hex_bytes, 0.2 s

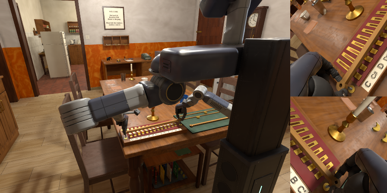R 227 531 961, 1 100 0, -64 0 77, 7, tips 16 31 124, 16 61 125, 7 45 63, -10 43 56, -22 42 51. L -124 532 816, 0 100 0, -6 0 -100, 6, tips 16 -32 124, 15 -62 125, 7 -45 63, -10 -43 56, -22 -42 50. Base. Camera 1375, -1 36 93, 100 1 0

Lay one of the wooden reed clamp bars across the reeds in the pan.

8018037F9800800800FFF800800800800800800800800800800800800800800800800800800800800800FFF800800800800800800800800800800800800800800800800800800
